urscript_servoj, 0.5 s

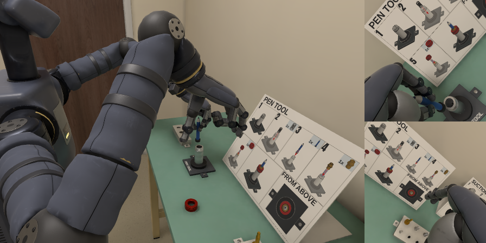R joints 98 72 -52 114 86 -102 39, 451 -345 323, 0 0 -100, 100 0 0, 96, tips 15 -12 123, 23 106 124, 6 106 125, -10 40 66, -22 39 60. L joints 109 22 -102 100 73 -66 67, 558 -11 161, 0 1 -100, -95 31 0, 4, tips 15 -35 124, 24 -51 126, 6 -55 125, -10 -42 56, -22 -41 51. Torso joints 629. Base. Camera 252 -759 564, 28 86 -43, 95 -31 1
servoj([1.7030, 1.2526, -0.9132, 1.9865, 1.4957, -1.7843, 0.6730]) # right
rq_move(0) # right
set_thumb([0.015, -0.012, 0.123]) # right
set_index([0.023, 0.106, 0.124]) # right
set_middle([0.006, 0.106, 0.125]) # right
set_ring([-0.010, 0.040, 0.066]) # right
set_little([-0.022, 0.039, 0.060]) # right
servoj([1.9071, 0.3781, -1.7722, 1.7473, 1.2759, -1.1445, 1.1693]) # left
rq_move(246) # left
set_thumb([0.015, -0.035, 0.124]) # left
set_index([0.024, -0.051, 0.126]) # left
set_middle([0.006, -0.055, 0.125]) # left
set_ring([-0.010, -0.042, 0.056]) # left
set_little([-0.022, -0.041, 0.051]) # left
set_torso([0.629])
set_base([0.000, 0.000, 0.0000])

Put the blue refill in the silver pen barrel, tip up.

servoj([1.7015, 1.2543, -0.9132, 1.9873, 1.4963, -1.7820, 0.6728]) # right
set_little([-0.021, 0.039, 0.060]) # right
servoj([1.9052, 0.3333, -1.7759, 1.7219, 1.2702, -1.1437, 1.1934]) # left
rq_move(255) # left
set_thumb([0.016, -0.046, 0.121]) # left
set_index([0.022, -0.046, 0.123]) # left
set_middle([0.006, -0.050, 0.123]) # left
set_little([-0.021, -0.041, 0.052]) # left
set_base([0.000, 0.000, 0.0005])
